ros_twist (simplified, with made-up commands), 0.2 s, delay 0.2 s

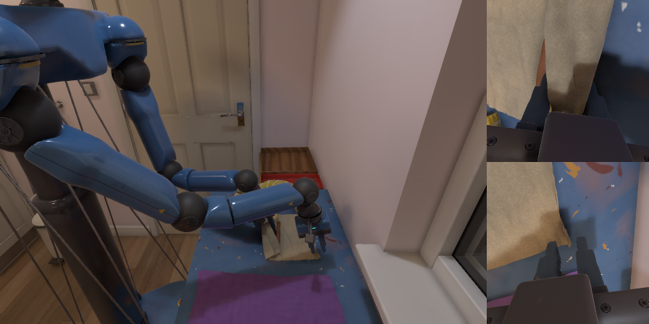R 665 -30 868, 24 0 -97, 97 0 24, 22. L 512 75 841, 30 1 -95, -95 -3 -30, 37. Base. Camera 494 -612 1504, -7 87 -48, 100 6 -5

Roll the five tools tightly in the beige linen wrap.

right_twist: {linear: {x: 0.000, y: 0.000, z: 0.000}, angular: {x: 0.00, y: 0.00, z: 0.00}}
right_gripper: {position: 0.022}
left_twist: {linear: {x: 0.016, y: 0.000, z: 0.005}, angular: {x: 0.00, y: 0.00, z: 0.00}}
left_gripper: {position: 0.050}
cmd_vel: {linear: {x: 0.000, y: 0.000}, angular: {z: 0.00}}
